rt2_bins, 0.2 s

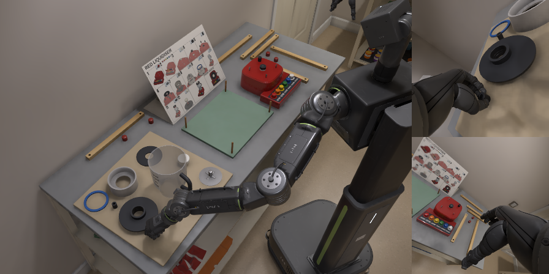R 448 -153 1286, 0 0 -100, 94 35 0, 81, tips 13 -10 103, 18 89 104, 3 90 105, -11 90 102, -24 88 86. L 55 813 874, 0 0 -100, -22 -98 0, 11, tips 13 -28 103, 19 -52 105, 5 -52 105, -8 -34 53, -17 -33 48. Base. Camera -583 884 2051, 62 -26 -74, -40 -92 -1

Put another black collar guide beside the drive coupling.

0 128 128 128 128 128 128 0 128 128 128 128 128 128 128 128 128 128 128 128 128 128 128 128 128 142 128 128 128 255 128 128 128 128 128 128 128 128 128 128 128 127 128 128 127 128 128 128
